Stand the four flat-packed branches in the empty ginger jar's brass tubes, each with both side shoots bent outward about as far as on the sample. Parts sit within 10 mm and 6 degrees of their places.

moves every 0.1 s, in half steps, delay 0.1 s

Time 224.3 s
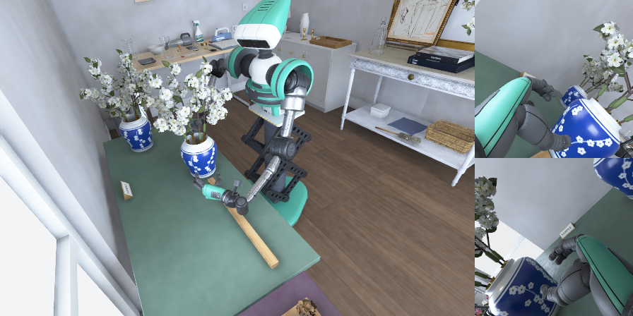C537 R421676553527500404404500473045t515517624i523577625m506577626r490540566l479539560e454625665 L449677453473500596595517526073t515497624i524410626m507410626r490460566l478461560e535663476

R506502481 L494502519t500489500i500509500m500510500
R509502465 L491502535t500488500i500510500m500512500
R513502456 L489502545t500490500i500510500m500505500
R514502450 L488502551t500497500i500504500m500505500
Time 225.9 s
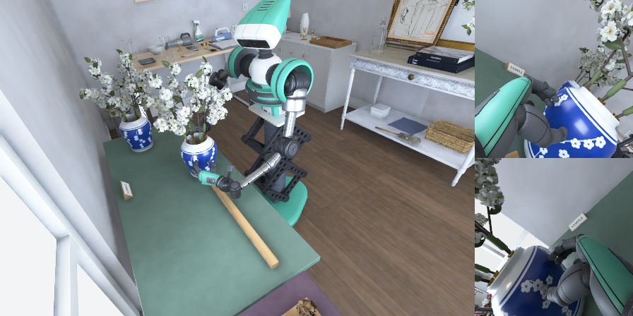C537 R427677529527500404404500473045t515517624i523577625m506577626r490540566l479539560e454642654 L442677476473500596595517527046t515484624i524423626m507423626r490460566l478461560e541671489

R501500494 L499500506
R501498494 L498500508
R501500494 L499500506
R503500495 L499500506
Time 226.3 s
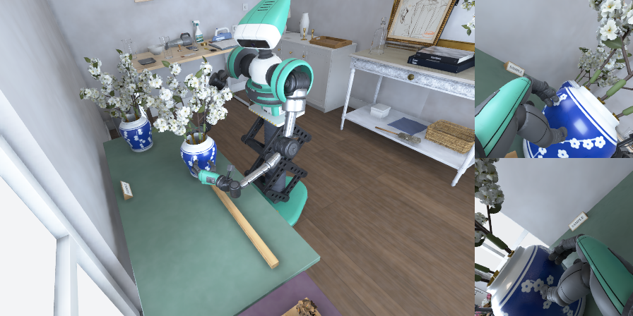C537 R427677528528500404404500472045t515517624i523577625m506577626r490540566l479539560e454643654 L442677477473500596595517527046t515484624i524423626m507423626r490460566l478461560e541672490

R503500495 L498500508
R502500492 L498500508
R502500492 L498500508
R502498492 L499500506
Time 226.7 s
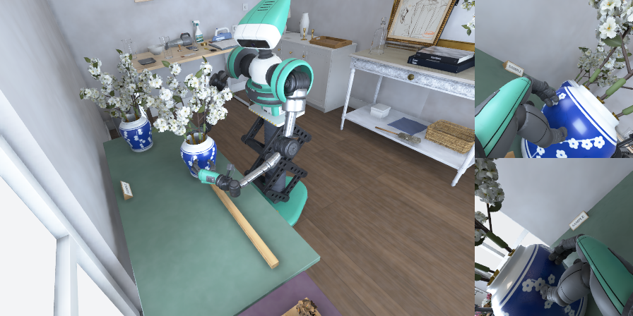C537 R428678527527500404404500473045t515517624i523577625m506577626r490540566l479539560e454644653 L442677479473500596595517527046t515484624i524423626m507423626r490460566l478461560e542672490

R504498493 L499500506
L499500506
Ri501501500
Lm499499500
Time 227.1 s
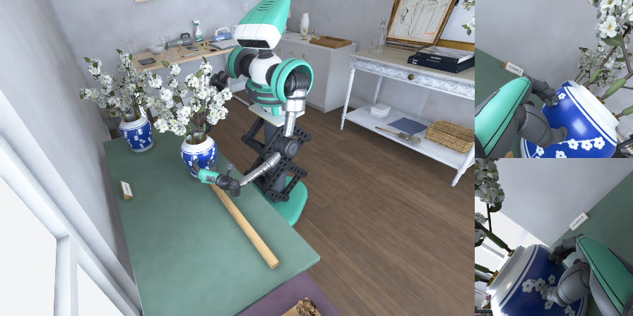C537 R428678527527500404404500473045t515517624i523577625m506577626r490540566l479539560e454645653 L441677479472500596595517527045t515484624i524423626m507423626r490460566l478461560e542672491

hold
R504498493
hold
L499500506
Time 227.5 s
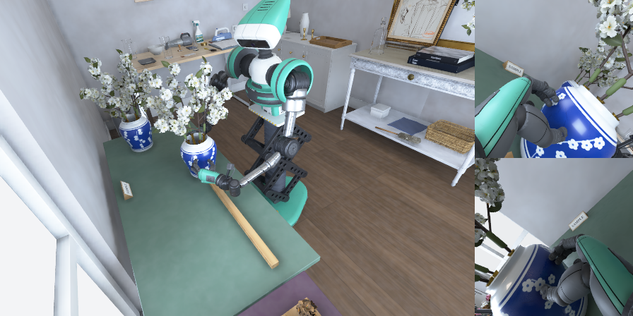C537 R428678527527500404404500473045t515517624i524577625m506577626r490540566l479539560e454645653 L441677479472500596595517527046t515484624i524423626m506423626r490460566l478461560e542672491

L500500508500500500500i500500499
R499498494500494502500i500500501 L504500511500496500500m501501500
R495498493500490502500t499500500 L505500513500494500500
R491498494500486500500 L507500516500492500500
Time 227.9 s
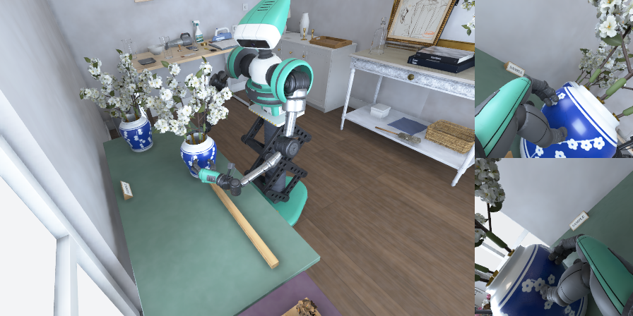C537 R427678526528500404404500472045t515517624i524576625m506577626r490540566l479539560e454645653 L442677479470500595594517530046t515484624i524423625m506422625r490460566l478461560e543673492

R491498496500484500500 L510500520500488500500
R487496495502480500500 L515500526500484500500i500501501
R482496496502478500500i501503500 L514498529500482500500m500503500
R480496498500476500500 L513498535500480500500
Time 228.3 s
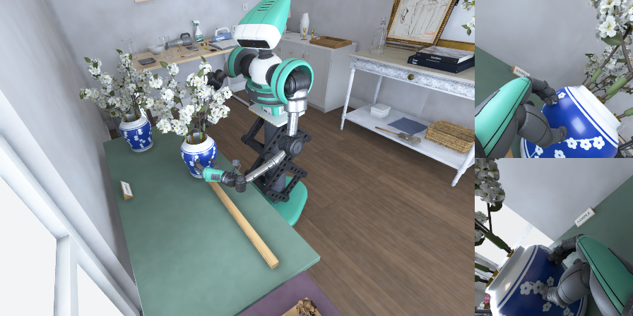C537 R425678526539500408408500461045t515517624i524575625m506577626r490540566l479539560e449641651 L444678481460500591590517540045t515483624i524423625m507422626r490460566l478461560e549675498

R478498499500474500500 L512498539500478500500t501500500
R474500499500472500500i500502501 L512500541500476500500
R471500500500472500500t501501500i500501500 L510500543500474500500
R471500500500474500500i499499500 L510498543500472500500
